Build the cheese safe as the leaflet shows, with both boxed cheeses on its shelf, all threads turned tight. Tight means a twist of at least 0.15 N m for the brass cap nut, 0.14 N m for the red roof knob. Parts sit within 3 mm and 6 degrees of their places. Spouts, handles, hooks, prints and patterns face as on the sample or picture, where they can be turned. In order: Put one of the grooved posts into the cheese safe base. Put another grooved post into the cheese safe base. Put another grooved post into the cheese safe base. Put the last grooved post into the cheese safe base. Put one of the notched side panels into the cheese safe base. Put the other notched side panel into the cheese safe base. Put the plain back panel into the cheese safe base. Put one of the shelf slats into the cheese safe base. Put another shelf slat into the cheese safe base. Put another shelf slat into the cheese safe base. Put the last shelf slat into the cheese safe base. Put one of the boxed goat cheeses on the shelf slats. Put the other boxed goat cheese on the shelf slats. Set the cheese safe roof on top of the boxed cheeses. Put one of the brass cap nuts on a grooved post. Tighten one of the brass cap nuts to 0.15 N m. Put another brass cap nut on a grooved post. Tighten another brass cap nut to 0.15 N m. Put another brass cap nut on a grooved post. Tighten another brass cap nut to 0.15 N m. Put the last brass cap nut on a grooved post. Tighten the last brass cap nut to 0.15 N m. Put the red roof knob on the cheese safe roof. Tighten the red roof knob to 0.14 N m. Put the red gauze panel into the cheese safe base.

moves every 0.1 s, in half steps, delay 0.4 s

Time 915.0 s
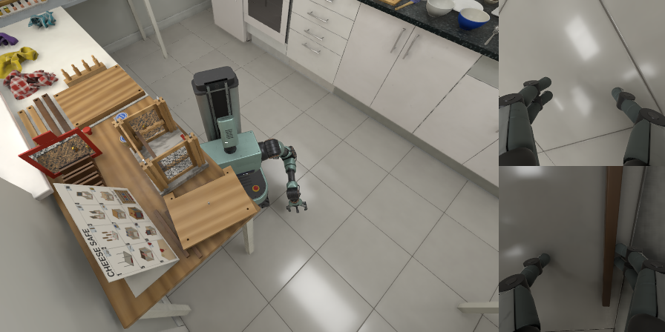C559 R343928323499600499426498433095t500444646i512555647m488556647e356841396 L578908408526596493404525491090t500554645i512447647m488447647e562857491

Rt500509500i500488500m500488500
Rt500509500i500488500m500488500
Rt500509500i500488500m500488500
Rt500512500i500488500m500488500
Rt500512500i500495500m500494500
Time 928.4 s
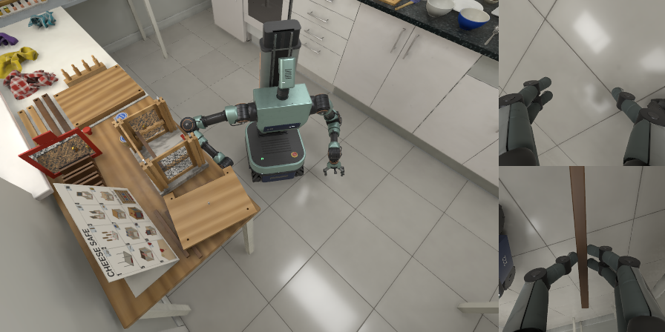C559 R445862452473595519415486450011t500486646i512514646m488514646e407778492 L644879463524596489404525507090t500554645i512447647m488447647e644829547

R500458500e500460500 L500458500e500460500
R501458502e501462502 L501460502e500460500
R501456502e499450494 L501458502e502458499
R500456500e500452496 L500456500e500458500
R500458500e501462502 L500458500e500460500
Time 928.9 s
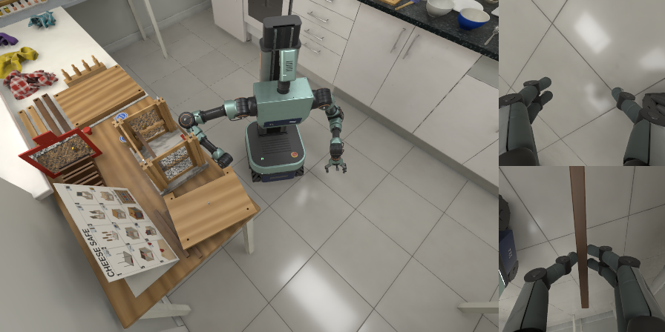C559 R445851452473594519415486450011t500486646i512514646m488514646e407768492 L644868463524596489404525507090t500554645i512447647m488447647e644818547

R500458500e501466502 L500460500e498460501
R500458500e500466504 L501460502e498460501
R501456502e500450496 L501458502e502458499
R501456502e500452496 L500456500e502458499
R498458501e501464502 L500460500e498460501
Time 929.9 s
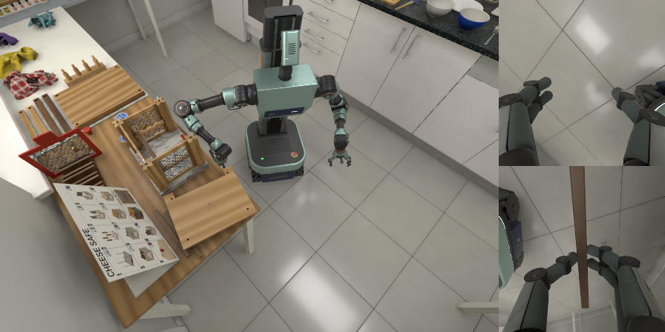C559 R445828452473594519415486450011t500486646i512514646m488514646e407745492 L645846463524596489404525507090t500554645i512447647m488447647e644796547

R500456500e500460500 L501456502e500458500
R500458500e500454496 L501458502e501460502
R501458502e500460500 L501460502e500460500
R501458502e500460500 L500460500e500460500
R500460500e500468504 L500460500e498462501
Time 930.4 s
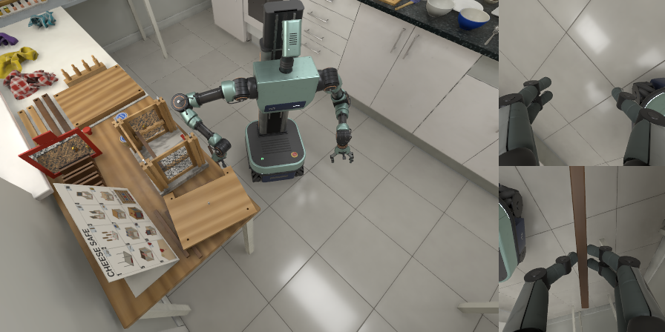C559 R445817452473594519415486450011t500486646i512514646m488514646e407734492 L645834463524596489404525507090t500554645i512447647m488447647e644784547

R500460500e500460500 L500460500e500460500
R500458500e501462502 L501460502e498460501
R499458503e501464502 L501460502e498460501
R499458503e501464502 L499458503e498460501
R501460502e503476510 L500460500e498460501
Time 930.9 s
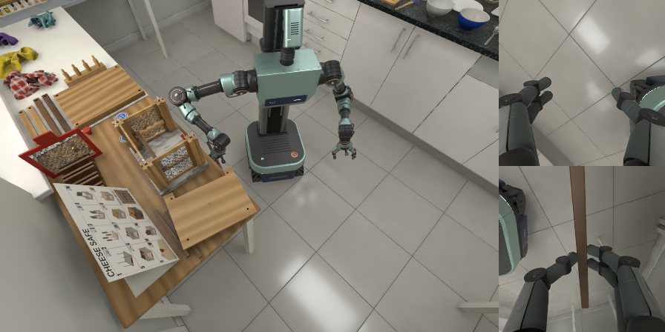C559 R445806452473595519415486450011t500486646i512514646m488514646e407723492 L645823463524596489404525507090t500554645i512447647m488447647e644773547

R501464502e506500521 L500466500e494462501
R501472502e507508523 L500472500e492468502
R500480500e504496512 L499478503e496478502
R500484500e501488502 L501484502e500486500
R500490500e500492500 L501492502
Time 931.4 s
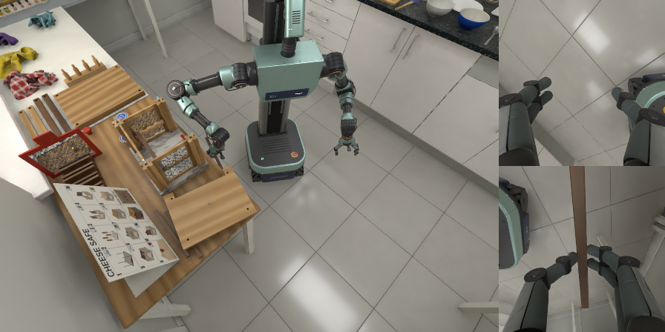C559 R445795452473594519415486450011t500486646i512514646m488514646e407714493 L645812463524596489404525508090t500554645i512447647m488447647e644762547

Re500496500
hold
hold
L500496500
R501494502e499496498 L500494500
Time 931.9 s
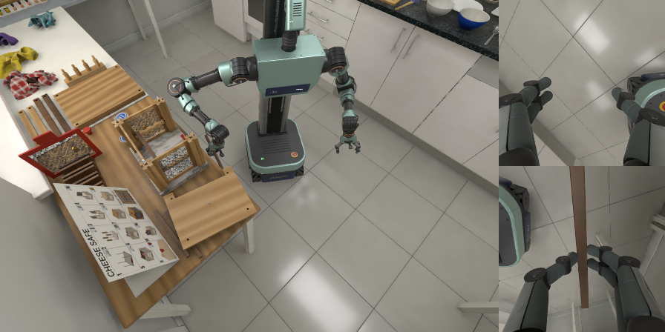C559 R445790452473595519415486450011t500486646i512514646m488514646e408713496 L645808463524596489404525507090t500554645i512447647m488447647e642757548

R501488502e499486498 L500488500e500490500
R501480502e499480498 L500482500e500482500
R501474502e500476500 L501476502e500476500
R500468500e500472500 L501470502e500470500
R500462500e500466500 L501462502e500464500
R501458502e498452496 L500456500e500460500
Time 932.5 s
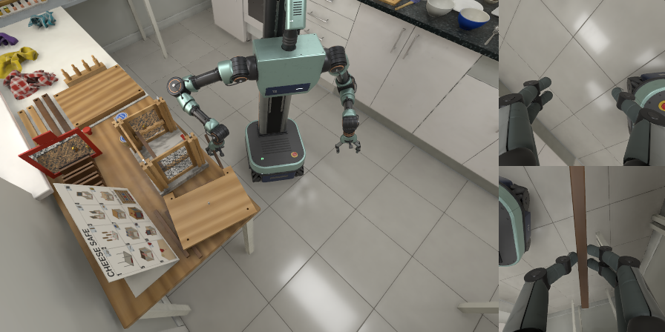C559 R445788452473595519415486450011t500486646i512514646m488514646e408712496 L644806463524596489404525507090t500554645i512447647m488447647e642756548

R499452503e495434487 L500454500e504458498
R501446502e493406472 L501448502e508454498
R501450502e495420480 L501450502e506456499
R501456502e498446492 L501456502e502458499
R500458500e500460500 L499458503e500460500
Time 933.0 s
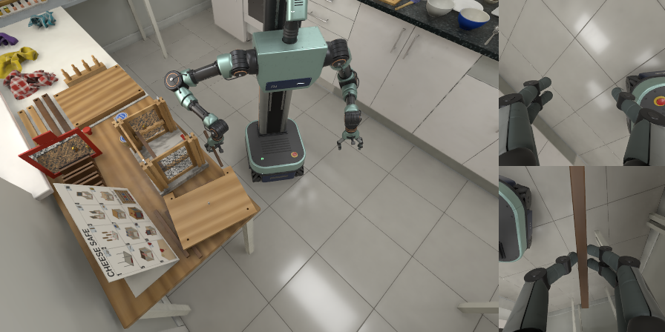C559 R445779452473595519415486450011t500486646i512514646m488514646e408703496 L645796463525596489404525507090t500554645i512447647m488447647e643747547

R498458501e500458500 L500458500e500460500
R501456502e501460502 L500458500e498458501
R501456502e501460502 L501458502e498458501
R500456500e500458500 L501458502e500458500
R498456501e500450496 L501456502e502458499
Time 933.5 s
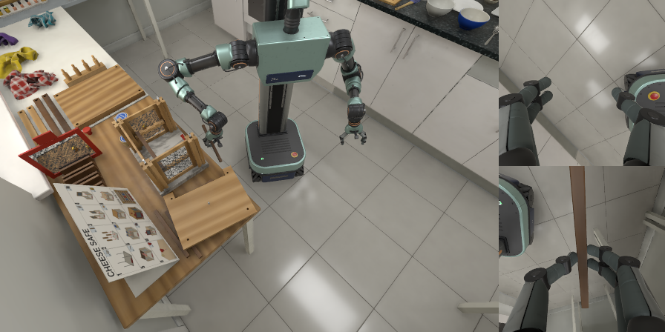C559 R445766452473595519415486450011t500486646i512514646m488514646e407685492 L644784463524596489404525507090t500554645i512447647m488447647e644735547

R501458502e501462502 L501458502e500458500
R501460502e501472506 L501462502e498462501
R501456502e501454497 L500458500e500460500
R501456502e499454498 L500456500e500458500
R501458502e500466504 L501458502e498460501
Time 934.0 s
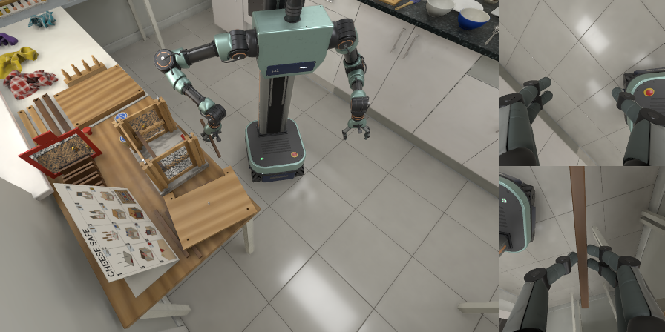C559 R445754451473594519415486450011t500486646i512514646m488514646e407672492 L645772463525596489404525507090t500554645i512447647m488447647e644723547

R501456502e499456498 L501458502e500458500
R499456503e499454498 L499456503e500458500
R499460503e500466504 L501460502e498460501
R500456500e500458500 L501456502e500458500
R500454500e500458500 L501456502e500458500
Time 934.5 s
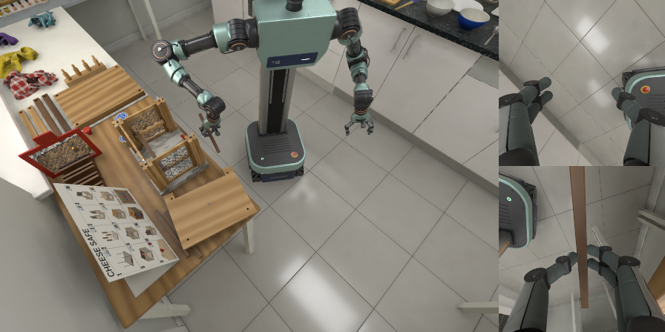C559 R445743452473595519415486450011t500486646i512514646m488514646e407662492 L645761463525596489404525507090t500554645i512447647m488447647e644712547

R501454502e500450496 L500456500e502458499
R501456502e499456498 L501458502e500458500
R501456502e499454498 L501456502e500458500
R501458502e501464502 L499458503e498460501
R499460503e501468506 L501460502e498460501
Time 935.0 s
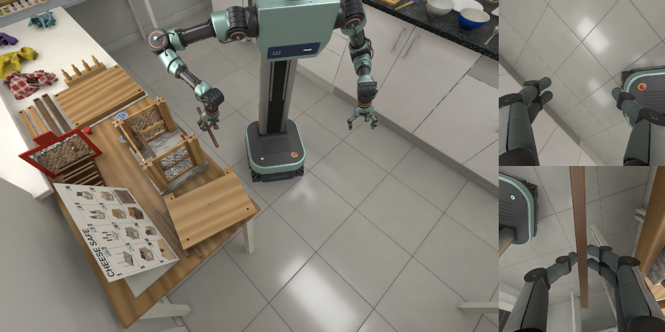C559 R445732451473595519415486450011t500486646i512514646m488514646e407650492 L645749463525596489404525507090t500554645i512447647m488447647e644700547

R499458503e500466504 L501458502e498460501
R501452502e499446494 L501452502e502456499
R501454502e499448494 L500454500e502458499
R501458502e500460500 L501458502e500460500
R501460502e500468504 L501460502e498462501
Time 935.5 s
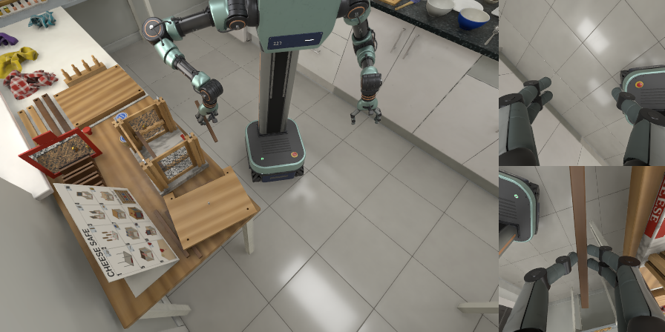C559 R445721452473595519415486450011t500486646i512514646m488514646e407639492 L645738463525596489404525507090t500554645i512447647m488447647e644689547

R501456502e500460500 L501458502e500460500
R499458503e499456498 L501460502e500460500
R501458502e500464504 L501458502e498460501
R501460502e500468504 L501460502e498460501
R501456502e500460500 L499458503e500460500
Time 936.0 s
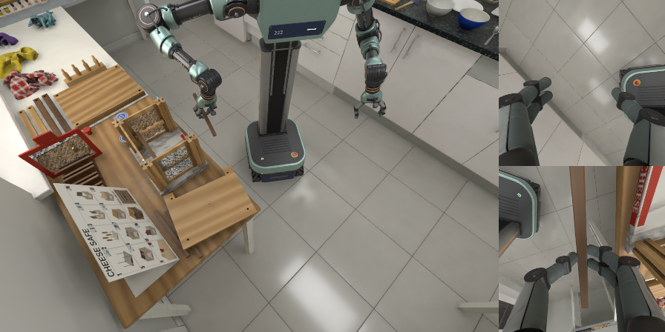C559 R445709452473595519415486450011t500486646i512514646m488514646e407627492 L645726463525596489404525507090t500554645i512447647m488447647e644678547

R499456503e499456498 L499458503e500460500
R501460502e502474508 L501462502e496460502
R501466502e507502523 L501468502e492464502
R501472502e508512525 L501472502e492468502
R499480503e505498513 L499478503e496478500
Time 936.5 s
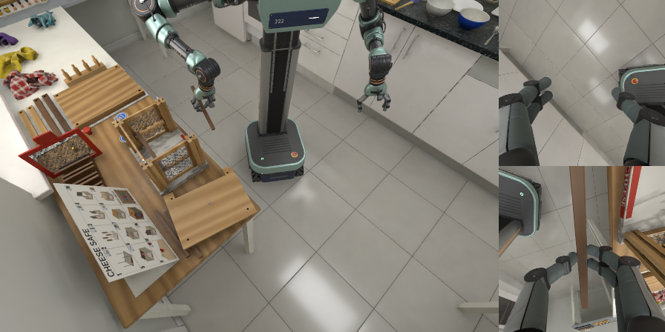C559 R445698452473594519415486450011t500486646i512514646m488514646e407617492 L644715463524596489404525507090t500554645i512447647m488447647e644666547

R499486503e501490502 L499486503e498488501
Re499492498 L501492502
hold
hold
hold
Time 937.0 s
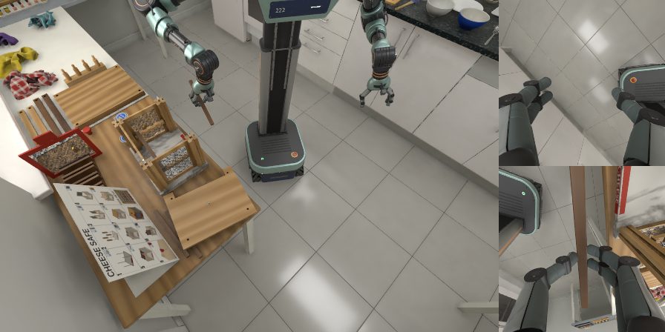C559 R445690452473595519415486450011t500486646i512514646m488514646e408614496 L644708463524596489404525507090t500554645i512447647m488447647e642657548

R499484489502498499500 L493508513501498502500
R495470476502494499500 L487522527500496504500
R489452461503490496500 L477538543501494506500
R486436451506486495500 L472550555502494508500
R486424446505484493500 L465560565503492510500
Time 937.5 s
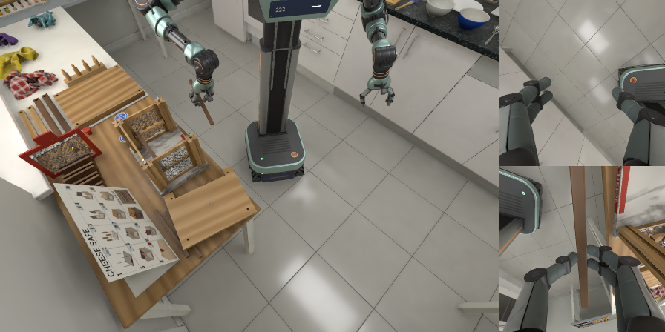C559 R445690451473594519415486449011t500486646i512514646m488514646e408613496 L644708463524596489404525507090t500554645i512447647m488447647e642657548

R486418446504484491500 L464564570501492511500
R482414446504484489500 L462566571502490513500
R480420447501486484500 L463562568504490512500
R473426438495486482500e496462488 L464564570504492512500
R466438432491488482500e503506492 L464564570503492510500
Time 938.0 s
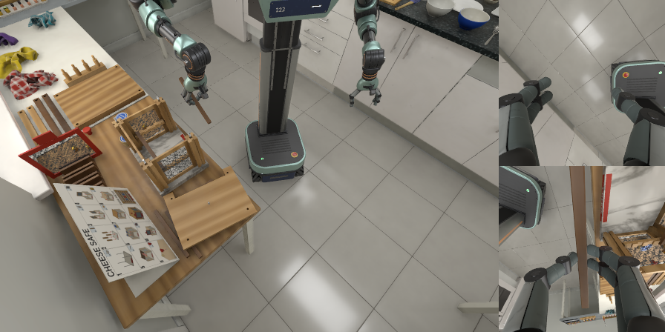C559 R442674439476595520421492439011t500486646i512514646m488514646e408607490 L637721477518598492402518502090t500554645i512447647m488447647e635655558

R455462429487494482500 L463564568503490510500
R444484425482498482500 L464564570504490512500
R436510431482502487500 L465560565503492510500
R434530439483506493500 L469554558505492509500
R431546452484508499500 L478540545504494507500
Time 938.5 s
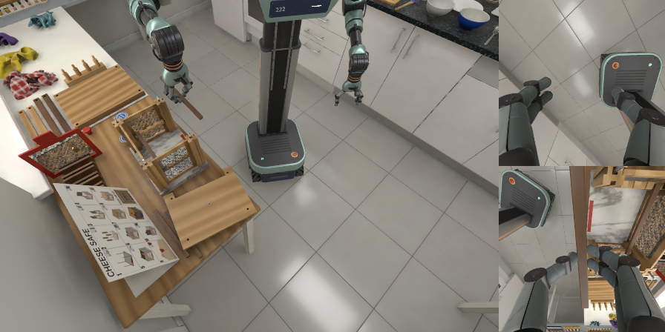C559 R434655421489598514429502430011t500486646i512514646m488514646e408601485 L626740496508600496401508493090t500554645i512447647m488447647e622652571

R429556462486510503500 L486526530502496504500
R434556475489508505500 L494512514501498502500
R441554485493506508500 L500504504
R454542494495506507500
R472526498496504504500
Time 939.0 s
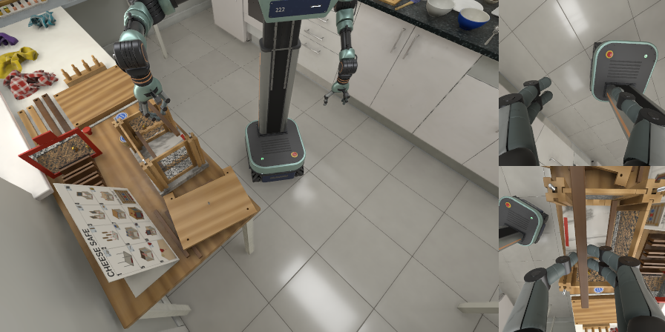C559 R415662404498600499426498433011t500486646i512514646m488514646e410609484 L618754511501600500401501486090t500554645i512447647m488447647e613650576

R487510502497502504500
R496502502
hold
hold
hold
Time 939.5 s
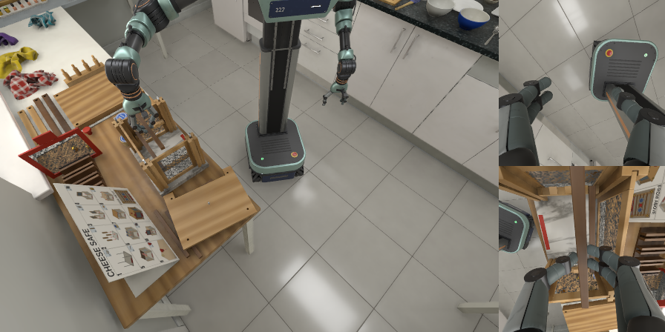C559 R402673401494600494423492437011t500486646i512514646m488514646e411616484 L617755512500600500401500486090t500554645i512447647m488447647e612650576

hold
R504496503
R506496504
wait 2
R501496502
hold
R501502502
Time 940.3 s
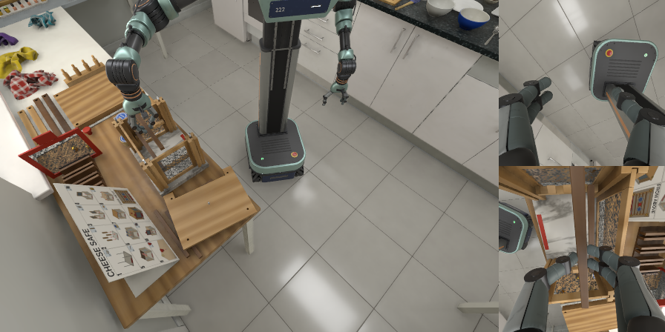C559 R403674401493600494423491437011t500486646i512514646m488514646e411615484 L617755512500600500401500486090t500554645i512447647m488447647e612650576

R499512503499500503500
R499524503
R501536502
R503542501
R502542499
R500542500
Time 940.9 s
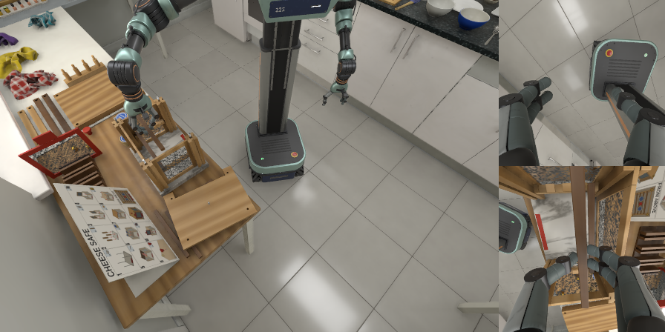C559 R402676401492600494423490437011t500486646i512514646m488514646e411616484 L617755512500600500401500486090t500554645i512447647m488447647e612650576

R503544501
R504544503
R504542503
R501536502499500503500
R500524500
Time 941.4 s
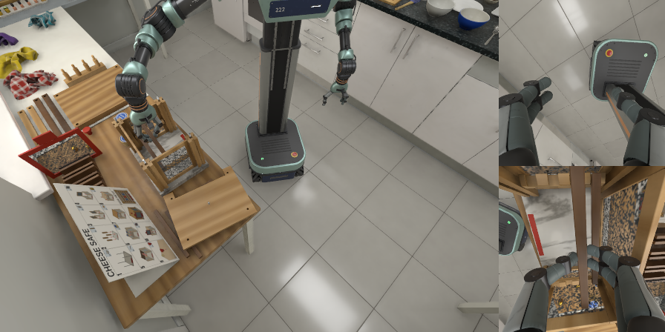C559 R402688401492600494423490437011t500486646i512514646m488514646e415625484 L617755512500600500401500486090t500554645i512447647m488447647e612650576

R501516502
R503510501
R503508501
R501508502
R501506502
